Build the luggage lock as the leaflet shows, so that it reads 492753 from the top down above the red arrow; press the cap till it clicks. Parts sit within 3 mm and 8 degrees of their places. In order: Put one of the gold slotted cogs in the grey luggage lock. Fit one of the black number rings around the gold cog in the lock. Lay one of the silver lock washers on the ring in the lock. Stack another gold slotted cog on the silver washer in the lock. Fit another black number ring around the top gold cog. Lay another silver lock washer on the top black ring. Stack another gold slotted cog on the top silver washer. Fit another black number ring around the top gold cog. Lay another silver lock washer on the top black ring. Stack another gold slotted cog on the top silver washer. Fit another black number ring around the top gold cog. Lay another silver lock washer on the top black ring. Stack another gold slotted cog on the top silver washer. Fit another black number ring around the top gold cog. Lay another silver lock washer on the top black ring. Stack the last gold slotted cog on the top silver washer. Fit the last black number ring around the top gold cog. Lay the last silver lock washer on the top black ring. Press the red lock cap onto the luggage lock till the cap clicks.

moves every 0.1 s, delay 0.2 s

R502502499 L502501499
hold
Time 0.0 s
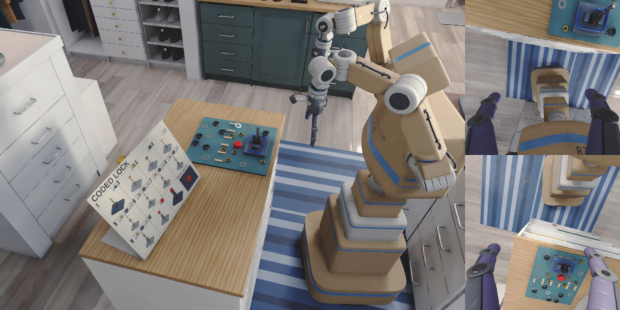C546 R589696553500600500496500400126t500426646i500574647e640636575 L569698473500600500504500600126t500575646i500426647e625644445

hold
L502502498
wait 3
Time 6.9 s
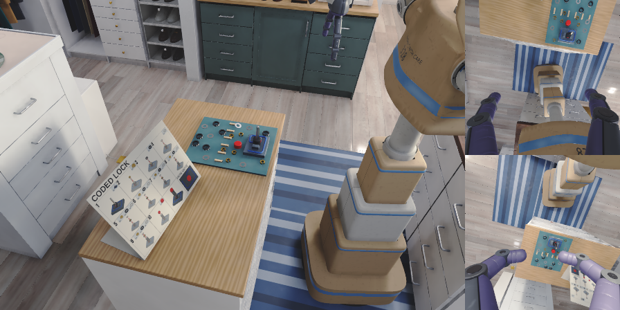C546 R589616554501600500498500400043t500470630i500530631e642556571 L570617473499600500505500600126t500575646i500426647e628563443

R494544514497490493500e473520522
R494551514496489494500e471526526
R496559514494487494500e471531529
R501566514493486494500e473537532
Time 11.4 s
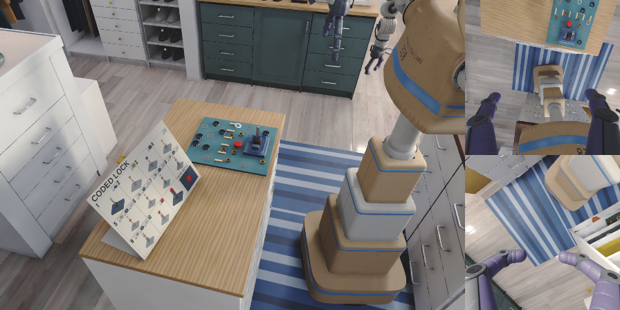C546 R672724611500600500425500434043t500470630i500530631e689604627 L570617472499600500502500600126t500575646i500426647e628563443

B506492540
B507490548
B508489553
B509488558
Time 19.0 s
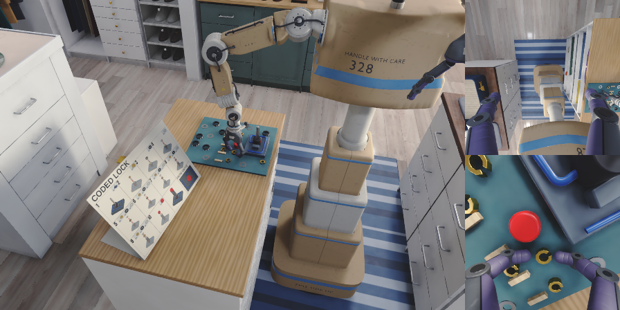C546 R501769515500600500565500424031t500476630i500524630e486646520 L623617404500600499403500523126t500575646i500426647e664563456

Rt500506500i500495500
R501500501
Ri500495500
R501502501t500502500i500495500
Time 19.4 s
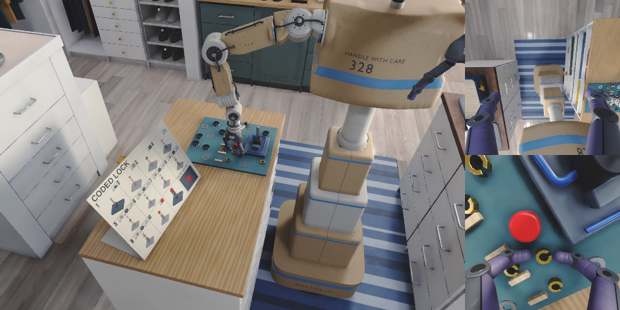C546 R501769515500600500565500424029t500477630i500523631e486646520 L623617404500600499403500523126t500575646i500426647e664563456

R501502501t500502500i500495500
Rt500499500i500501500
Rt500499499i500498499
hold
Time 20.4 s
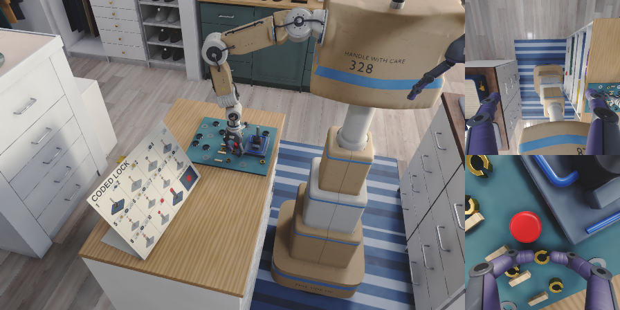C546 R501769515500600500565500424019t500481629i500517630e486646520 L623617404500600499403500523126t500575646i500426647e664563456

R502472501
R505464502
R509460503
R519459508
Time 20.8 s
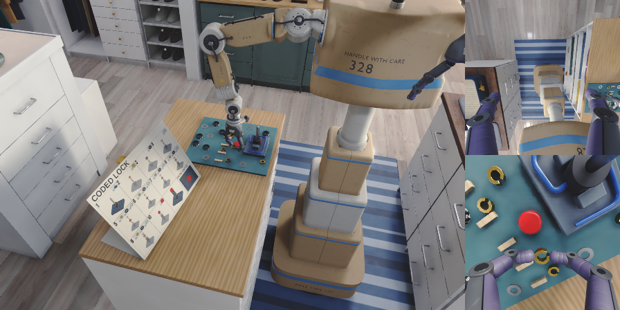C546 R501759516500600500564500424019t500481630i500517630e485638525 L623617404500600499403500523126t500575646i500426647e664563456

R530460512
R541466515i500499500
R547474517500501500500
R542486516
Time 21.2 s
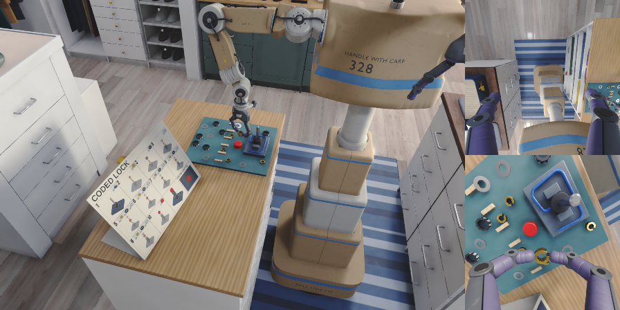C546 R510741519500600500564500424019t500481630i500517630e485625536 L623617404500600499403500523126t500575646i500426647e664563455

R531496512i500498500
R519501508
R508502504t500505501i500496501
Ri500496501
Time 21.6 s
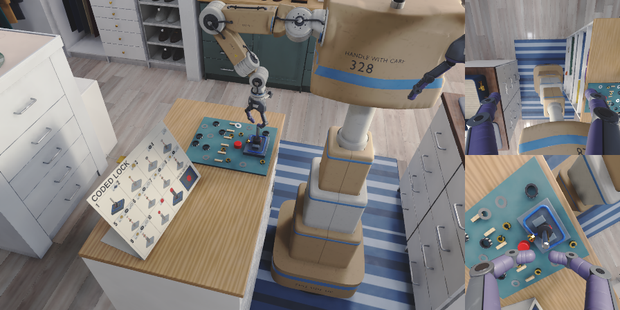C546 R526736525500600501564501423017t500482629i500515630e486625537 L623617404500600499403500523126t500575646i500426647e664563455

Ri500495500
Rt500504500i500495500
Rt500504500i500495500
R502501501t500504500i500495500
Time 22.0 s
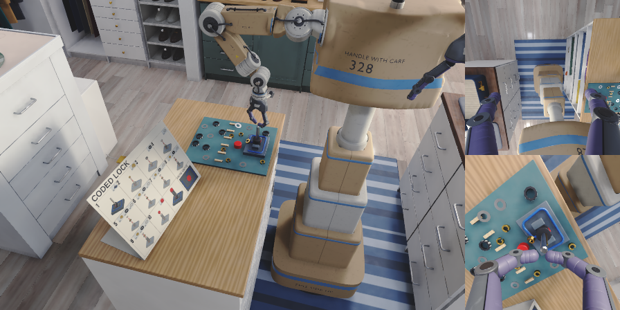C546 R527736525500600500564500423007t500487630i500511631e486626536 L623617404500600499403500523126t500575646i500426647e664563455

R502501501500499500500t500491500i500511500
R501501501500496499500t500485501i500516500
R499501502500491498500t500487501
R498501502500483497500
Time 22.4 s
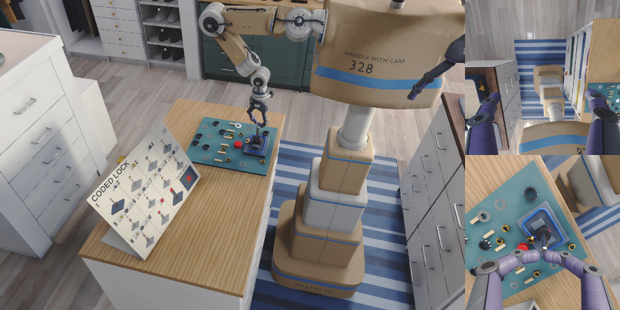C546 R527736525500600500565500424010t500485631i500512631e486626536 L623617404500600499403500523126t500575646i500426647e664563455

R497501502500475495500
R495501502499469493500t500500499
R494501503499466493500
R494501503498465492500
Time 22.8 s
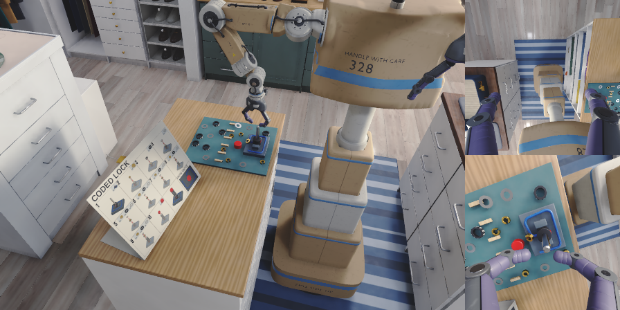C546 R525736525506600501584495446031t500475631i500523631e486623537 L623617404500600499403500523126t500575646i500426647e664563455

R495501502496465491500
R494501503495464492500
R494501503495464492500
R494501503494465492500
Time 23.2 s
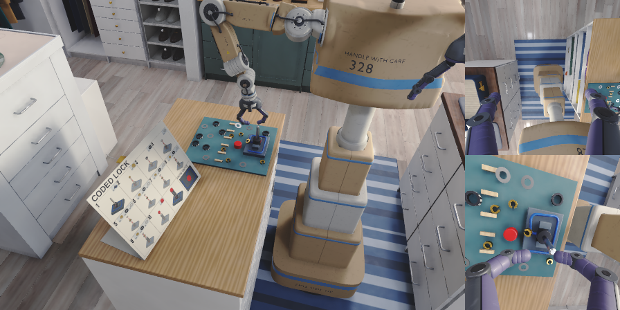C546 R522736526518598503598483497031t500476630i500523631e487619539 L623617404500600499403500523126t500575646i500426647e664563455

R494501502492465491500
R494502502491465491500
R494505502491465491500
R494512502490465490500
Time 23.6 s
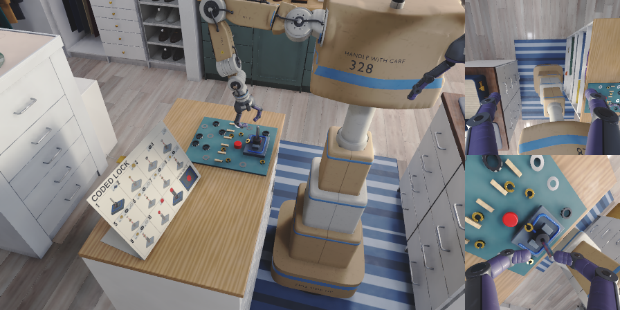C546 R520736527528596505583473549031t500476630i500523631e487618540 L623617404500600499403500523126t500575646i500426647e664563455

R494521502489466490500
R495530502488468491500
R495534502488471492500
R496533502490478494500
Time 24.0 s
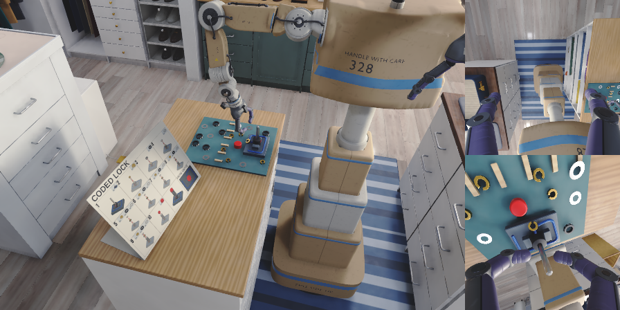C546 R517742527539592507544475586031t500476630i500523631e486623536 L623617404500600499403500523126t500575646i500426647e664563455

R498529502493484496500
R500521501496491498500
R501512501
hold
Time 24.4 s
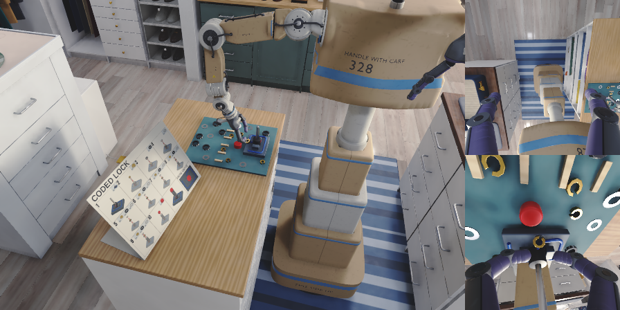C546 R515755528545589508514484598031t500476630i500523631e485636528 L623617404500600499403500523126t500575646i500426647e664563455

R501502500500500500500
hold
hold
R504507500499500497500
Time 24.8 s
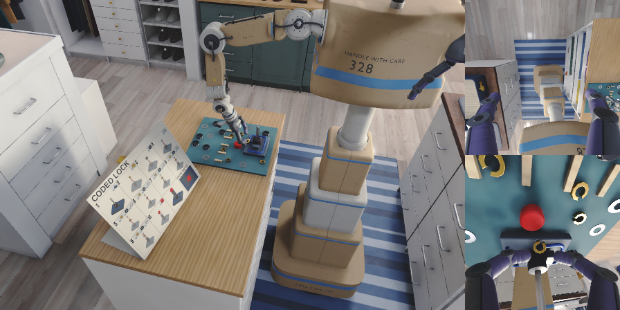C546 R515757528545589508512484598031t500476630i500523631e485639527 L623617404500600499403500523126t500575646i500426647e664563456

R507513500499500494500
R508514501
R507511501500500499500
R505508501
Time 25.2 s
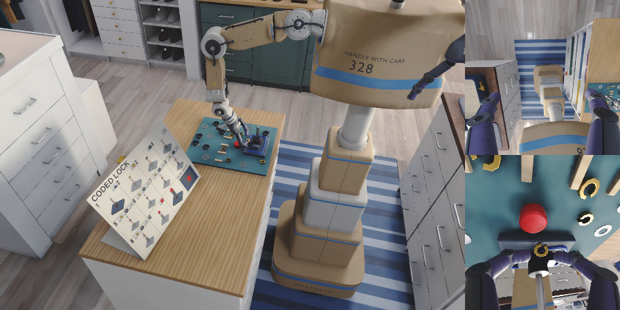C546 R517760527550586508511485598031t500476630i500523631e486643525 L623617404500600499403500523126t500575646i500426647e664563455

R504506501
R502503501
hold
hold
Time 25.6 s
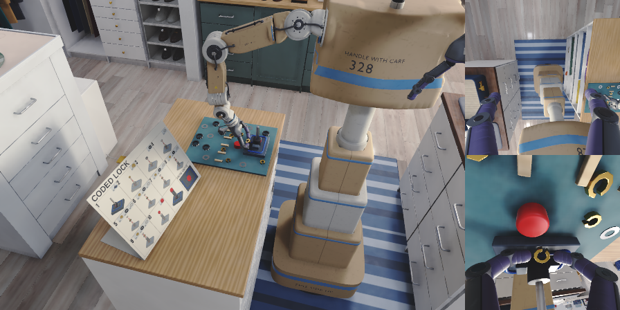C546 R518763527550586508511484598030t500476630i500523631e487646524 L623617404500600499403500523126t500575646i500426647e664563455

hold
Rt500502500i500497499
Rt500505500i500495499
Ri500495500
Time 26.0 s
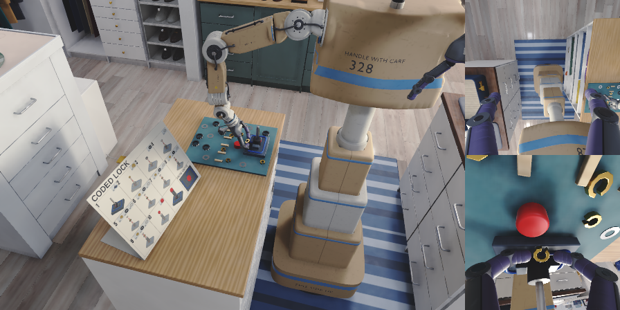C546 R518763527550586508511485598030t500476630i500523631e487646524 L623617404500600499403500523126t500575646i500426647e664563456

Rt500504500i500495500
Ri500495500
Rt500499500i500495500
Ri500499499
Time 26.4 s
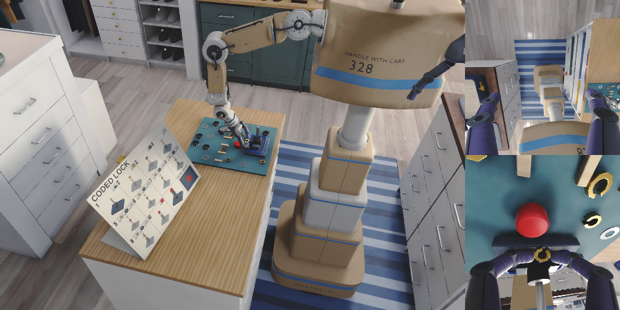C546 R518763528550586508511484598020t500481630i500518631e487646524 L623617404500600499403500523126t500575646i500426647e664563456

hold
hold
Rt500502500i500498500
hold
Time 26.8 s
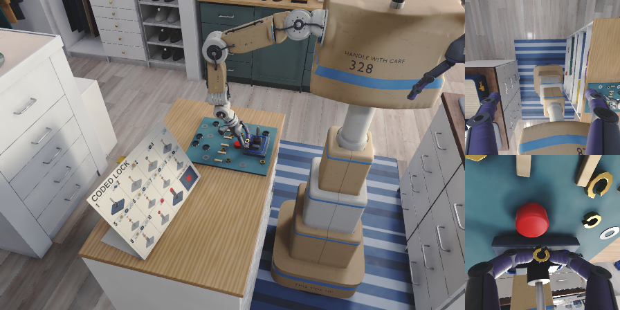C546 R518763528550586508511484598020t500480630i500516630e487646524 L623617404500600499403500523126t500575646i500426647e664563455

hold
hold
R501497501
R501491501
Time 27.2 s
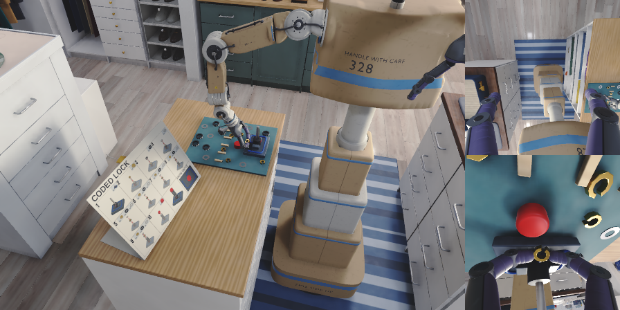C546 R518763527550586508511485598019t500481630i500516631e487646524 L623617404500600499403500523126t500575646i500426647e664563455

R502481501501502500500t500501499i500498499
R503472501502505501500
R504465500505511503500
R504461500509518505500
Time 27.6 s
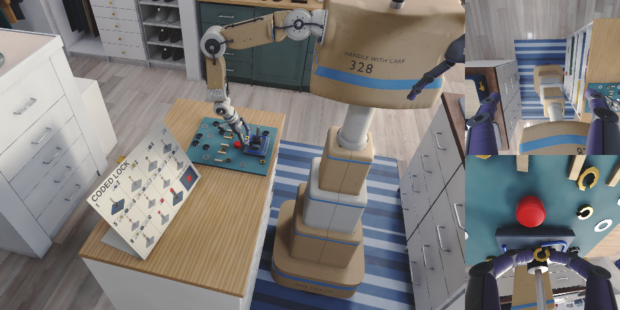C546 R519757527550586508514484598019t500481630i500516631e486642526 L623617404500600499403500523126t500575646i500426647e664563455

R505461500513525506500
R506467499515530508500
R506476499515534509500
R505486500514535508500e505482514
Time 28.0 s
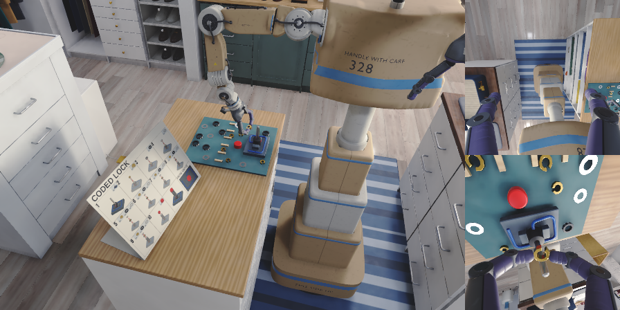C546 R520741527544589507544472586019t500481630i500516631e485626534 L623617404500600499403500523126t500575646i500426647e664563455

R505494499513535508500e504490510
R506499499513535508500e502494506
R506501500512536508500
R506501499511537509500
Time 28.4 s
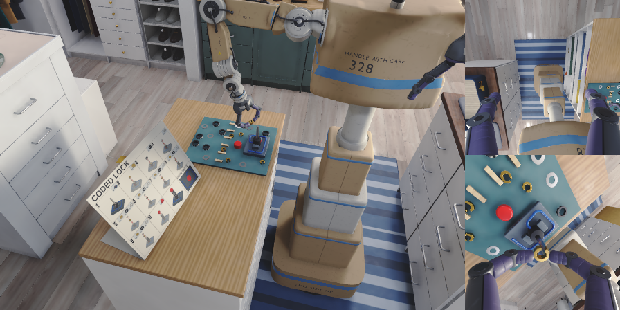C546 R521735526535593505583466545019t500481630i500516631e487618539 L623617404500600499403500523126t500575646i500426647e664563455

R506501500510537509500
R506501500509537508500
R506501500508537508500
R506501500507537508500
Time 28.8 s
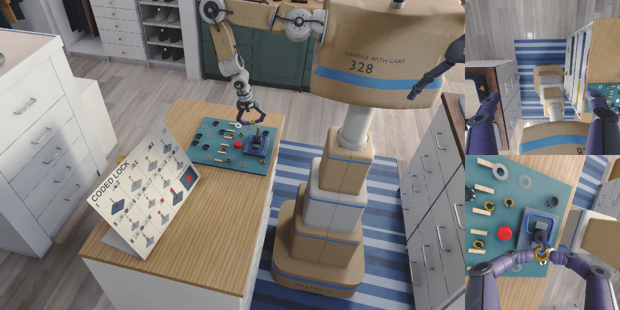C546 R523735526525597504596475489019t500481630i500516631e487618539 L623617404500600499403500523126t500575646i500426647e664563455

R506501499505537508500
R506500499505538508500
R506500500504539508500
R506501500503538508500
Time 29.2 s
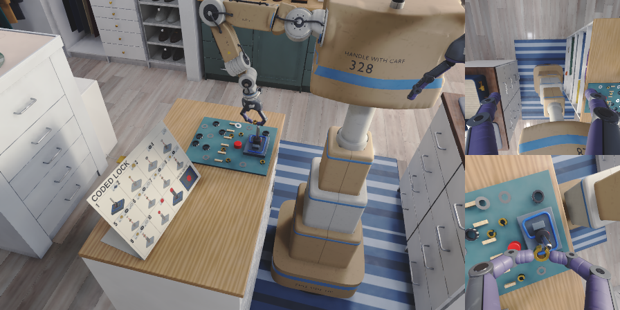C546 R525735525515599502578489438019t500481630i500516631e487619539 L623617404500600499403500523126t500575646i500426647e664563455

R506501500502537507500
R505501499501534506500
R504502500500528505500
R504503500499521504500
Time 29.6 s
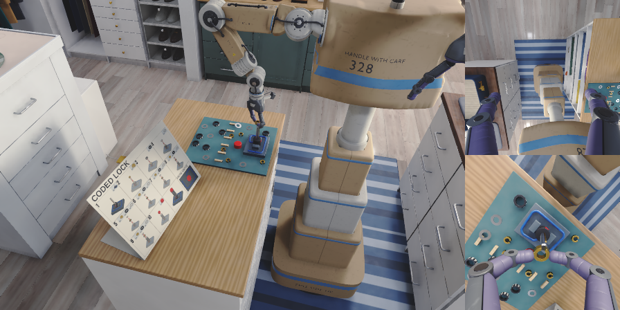C546 R526735524505600501533499405019t500481630i500516631e486623537 L623617404500600499403500523126t500575646i500426647e664563455

R503503501499512503500
R502503501500505501500
R502502501500502500500
hold
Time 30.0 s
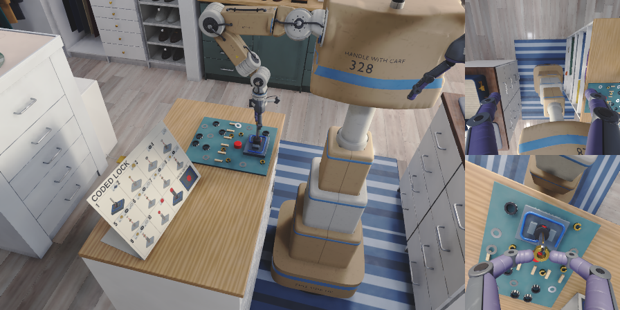C546 R527736524500600500506500400019t500481630i500516631e485626535 L623617404500600499403500523126t500575646i500426647e664563455

hold
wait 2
R502501502
hold
hold
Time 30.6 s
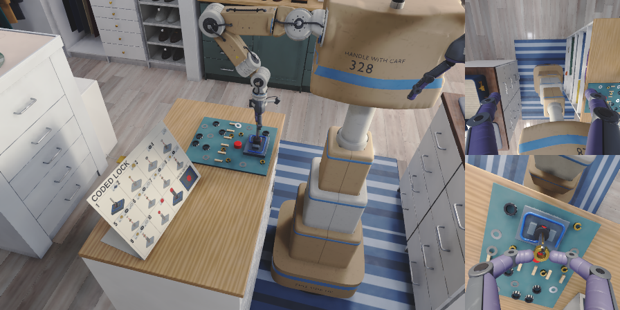C546 R527736524500600500505500400019t500481630i500516631e485627535 L623617404500600499403500523126t500575646i500426647e664563455

R502501501
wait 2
R501503501500503501500t500503499i500496498
R501505501500505501500i500495498
R502506501500503500500
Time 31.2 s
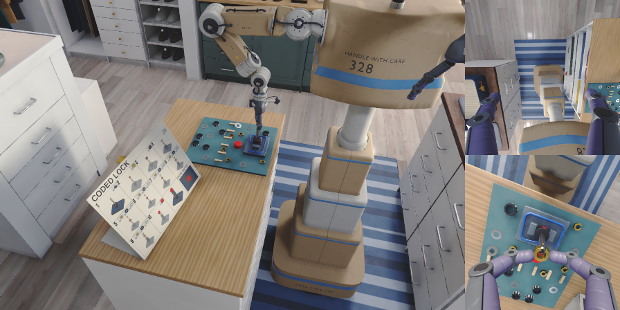C546 R527736524500600500505500400019t500481630i500516631e485627535 L623617404500600499403500523126t500575646i500426647e664563455

R502508501t500503499i500495498
R501510501
R501511502
R502512502
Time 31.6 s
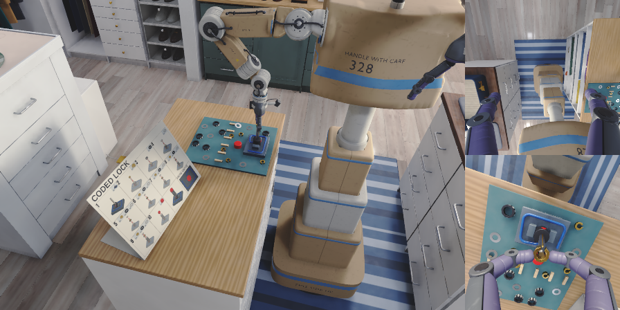C546 R527739524500600500501500400018t500481630i500515630e485629534 L623617404500600499403500523126t500575646i500426647e664563455

R501515501
R501520502i500495498
R502523502t500502500
R502522501i500497500
